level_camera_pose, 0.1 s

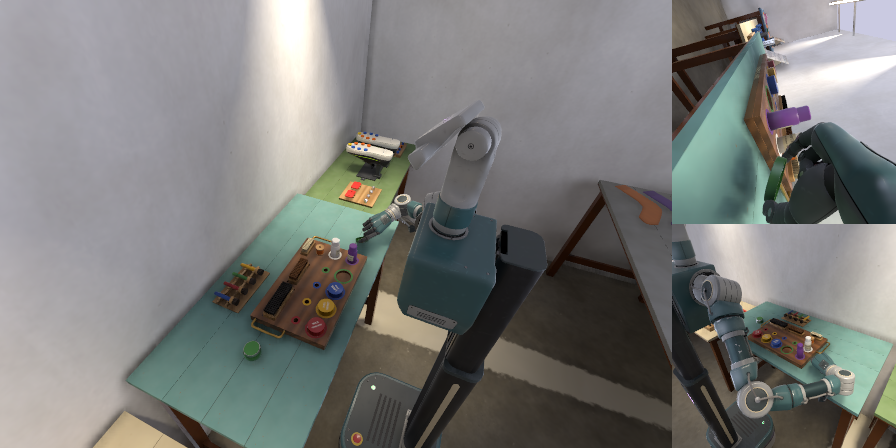R 147 906 989, -71 70 -1, -37 -38 -85, 32, tips 15 14 124, 15 78 125, 6 44 64, -10 41 57, -22 41 52. Base. Camera 1754, 2 64 76, 100 -3 0
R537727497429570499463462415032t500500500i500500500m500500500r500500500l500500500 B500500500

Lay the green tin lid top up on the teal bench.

R536725498433574496454454424017t501515498i501484498m500500499r500501499l500500499
